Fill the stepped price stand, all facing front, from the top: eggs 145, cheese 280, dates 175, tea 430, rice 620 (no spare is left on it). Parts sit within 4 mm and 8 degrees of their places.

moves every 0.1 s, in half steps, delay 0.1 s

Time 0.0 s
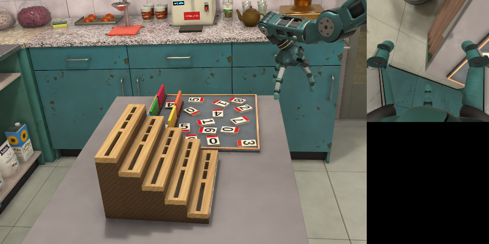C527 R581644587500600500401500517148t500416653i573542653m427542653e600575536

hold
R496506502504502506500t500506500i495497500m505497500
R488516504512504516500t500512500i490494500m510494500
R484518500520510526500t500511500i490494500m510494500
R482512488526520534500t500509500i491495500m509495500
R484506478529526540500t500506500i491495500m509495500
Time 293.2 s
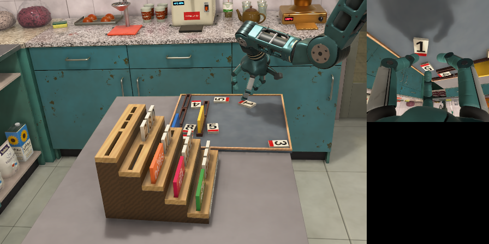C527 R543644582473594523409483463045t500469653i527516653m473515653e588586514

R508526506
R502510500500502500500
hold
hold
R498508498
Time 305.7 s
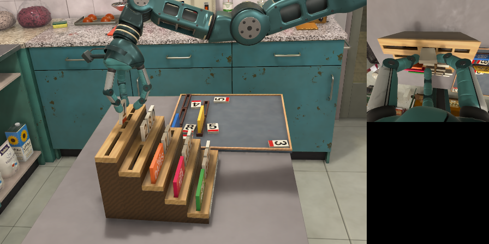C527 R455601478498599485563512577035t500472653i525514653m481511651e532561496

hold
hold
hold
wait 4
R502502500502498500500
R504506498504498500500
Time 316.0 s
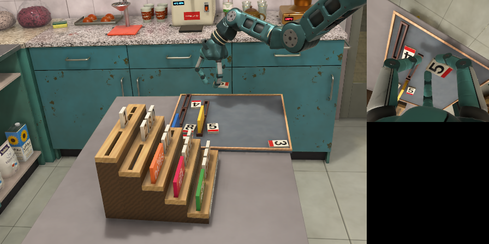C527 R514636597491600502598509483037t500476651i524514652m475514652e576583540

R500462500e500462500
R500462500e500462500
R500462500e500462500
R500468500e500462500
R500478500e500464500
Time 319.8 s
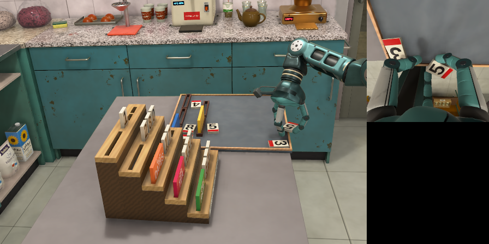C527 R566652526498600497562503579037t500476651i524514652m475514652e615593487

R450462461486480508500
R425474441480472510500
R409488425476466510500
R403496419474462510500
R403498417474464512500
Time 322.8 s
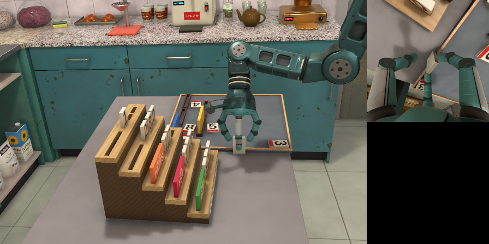C527 R527646504500600500514500599050t500467652i529517652m471517653e592591498

R502498510500514500500
R502498504500536500500
R500500498500558500500
R500500494502574500500
R500500494502582500500
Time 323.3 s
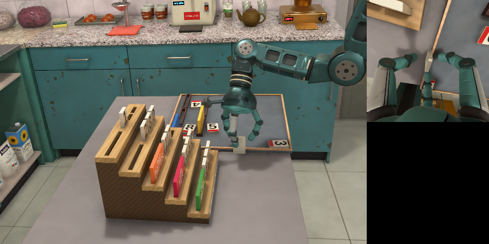C527 R528646505500600500546500589050t500467652i529517652m471517653e596592497

R500500494500582500500
R500500494500576502500
R500500496500558502500
R500500496500536500500
R498500498500516500500
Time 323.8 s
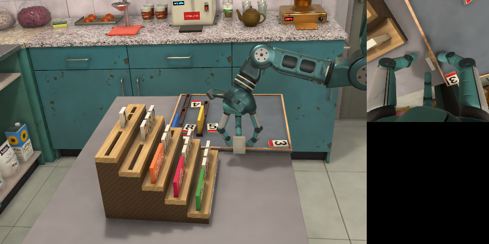C527 R528645504500600500591500541050t500467652i529517652m471517653e606593492

hold
hold
R502500500500500500500
hold
Rt500503500i498499500m503498500
R500498502t500508500i493496500m508495500
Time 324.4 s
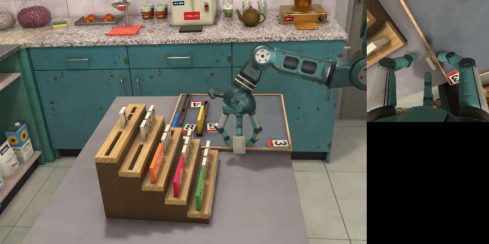C527 R528646504500600500593500537050t500467652i529517652m471517653e607593492

R500498502500502500500t500512500i490494500m511494499
Rt500505500i491495500m505497499
R500500502t500505500i496498500m505497500
R500502504t500501500m502499500
Rt500505498i496498498m506497498
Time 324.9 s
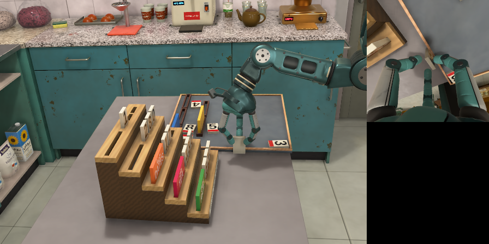C527 R527645504500600500593500536028t500478653i519511652m480511653e607593492

R500500502t500504500i496498500m503498500
Rt500504500m503498500
Rt500503501i498499501m502499501
Rt500504500i496498500m504498500
Rt500504500i496498500m504498500
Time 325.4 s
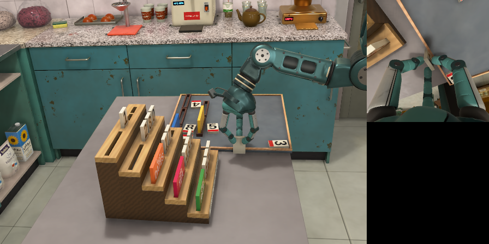C527 R528645505500600500593500536019t500483652i516509652m485509652e607593492

Rt500505500i496498500m504498500
Rt500499500i500500499m504498500
Rt500501499i497498498m502499499
Rt500504498i492496496m505497497
Rt500508496i488493494m509495494
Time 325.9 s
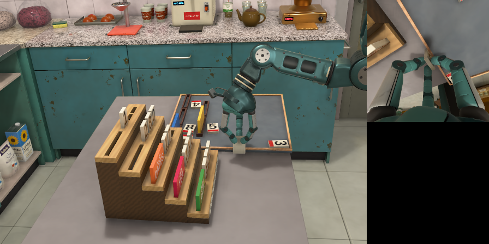C527 R528645505500600500593500536013t500485652i514508653m489507653e607593492

Rt500508496i488493494m510494494
R500498500
R500486500
R500472500502498500500m507496496
R496460500508492502500
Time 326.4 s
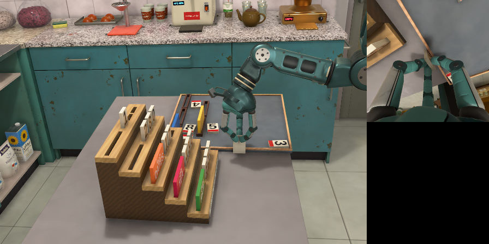C527 R528644505500600500593500536007t500490650i514508652m492505650e607593492

R488454498516480504500
R478466496534460506500
R470482494550442507500
R466492492558432505500
R466496492560428505500
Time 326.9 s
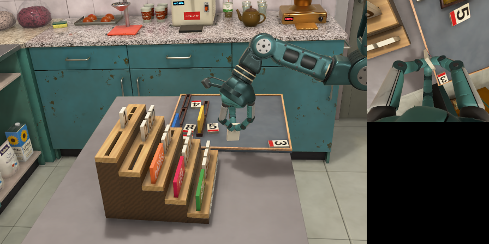C527 R523635505492597524579491561007t500490650i514508652m492505650e605593492

R470496494558428503500
R472494496556428501500
R472490498556426499500
R474486498558426497500
R474484498556426495500
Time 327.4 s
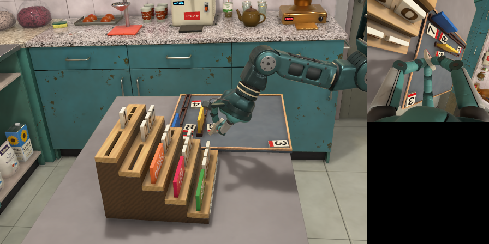C527 R514633504460572557526450582007t500490650i514508652m492505650e606593490

R474482498554424493500
R474478500554424491500
R476472500552424489500
R476470502550422485500
R476468502548424483500
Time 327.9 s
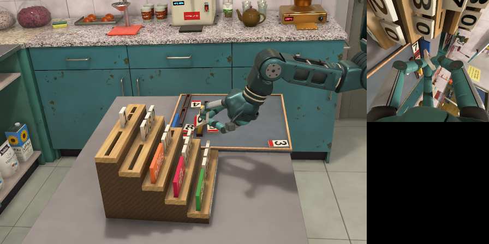C527 R506626504425548546472415544007t500490650i514508652m492505650e609593490

R472468500544426481500
R470472500542426479500
R466478500540424477500
R464482500540424475500
R462484498538422470500
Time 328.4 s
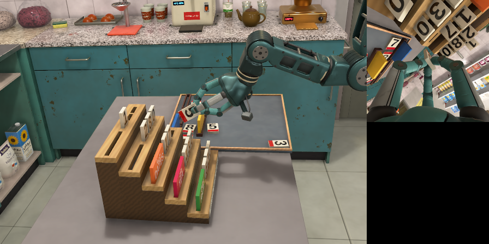C527 R498619503415553506448418476007t500490650i514508652m492505650e600593491

R462484498536422468500
R462484500536422466500
R464484500534420464500
R464482498534420462500
R464482494535422460500
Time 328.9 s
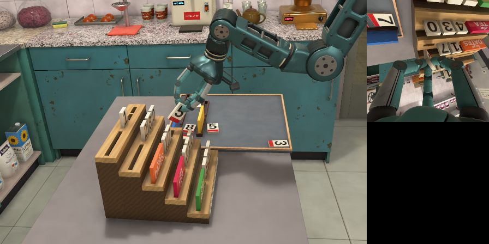C527 R488615502444579474469451419007t500490650i514508652m492505650e576585495

R462486488535422458500
R462492482533424458500
R468504480526434466500
R478516480520448474500
R490526486512468486500
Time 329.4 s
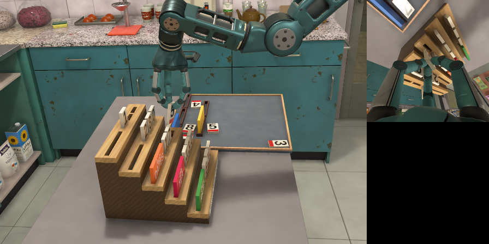C527 R479614498500598481527481405007t500490650i514508652m492505650e548564491

R498528494506486496500
R500520500502496500500
hold
hold
hold
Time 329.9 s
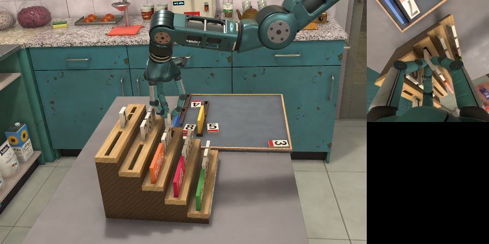C527 R478618497506599485536484408007t500490650i514508652m492505650e547562490

hold
hold
R502500500
R502504500498502500500
R502508498
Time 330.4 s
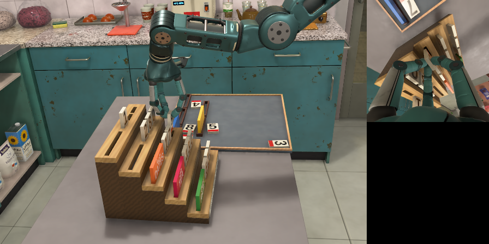C527 R478618497506599485536484408007t500490650i514508652m492505650e547563490

R502508500500502500500
R502508502
R500506502
R500504504
R500502506
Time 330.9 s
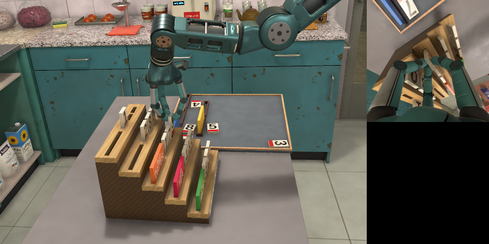C527 R478621497506599485535484408007t500490650i514508652m492505650e547563490

R500504504
R500506500506500498500
R498508494512500498500
R498508490514500498500
R498508490512500498500
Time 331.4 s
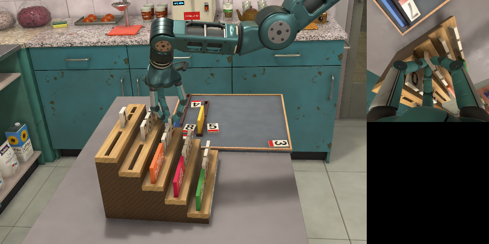C527 R478622497507599490534488407007t500490650i514508653m492505650e547562489

R498508492512500498500
R498508494510500498500
hold
hold
hold
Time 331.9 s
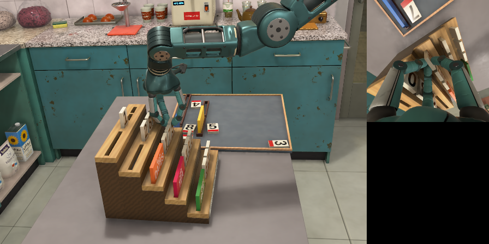C527 R478624496508600498534495406007t500490650i514508653m492505650e545560485

R500502500t500503499i488493494
Rt500499500i492496496m502499498
Rt500494502i499499499m495503501
Rt500491502i502501500m491505502
Rt500491502i503502500m491505502
Rt500494501m493504502
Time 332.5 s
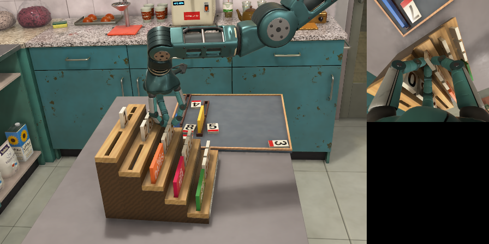C527 R478624496508600498534495406014t500485652i515509652m488507651e545560485

R500496500t500498500m496502501
R500486500m496502502
R500474500t500497500i503502500m494504501
R502460504502504498500m497502500
R508452516502516496500
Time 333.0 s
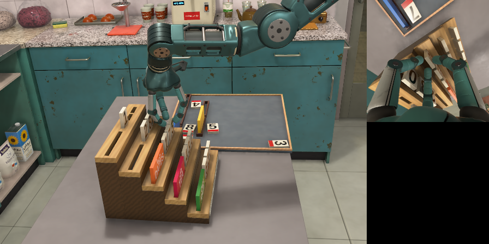C527 R478621496508600498534495406025t500479652i518510653m481511653e545560485

R509446548502540496500
R511446578504562498500
R509452598504576502500
R507460604506582506500
R507464602506580508500
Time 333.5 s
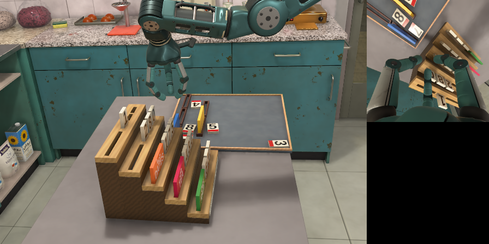C527 R480607511508600497491498400030t500477652i520512653m480512652e540553493

R507468590506570508500
R507476564506550506500
R506484538504530504500
hold
R500498502502502500500
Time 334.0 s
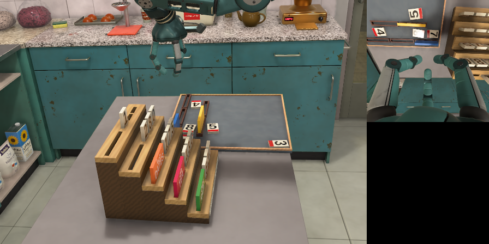C527 R482600532500600499439499421030t500477652i520512653m480512652e536543505

hold
R498500500500500500500
hold
hold
R502502500
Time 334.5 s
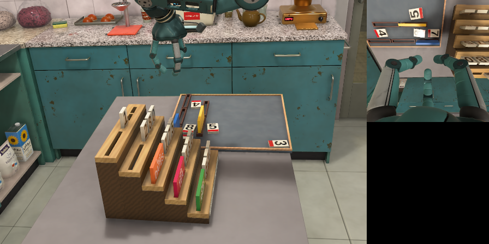C527 R482600532500600500438500421030t500477652i520512653m480512652e536542506

R502508500e500508500
R500520500e500520500
R500534500e498534500
R500544500e500540500
R500548500e498538500
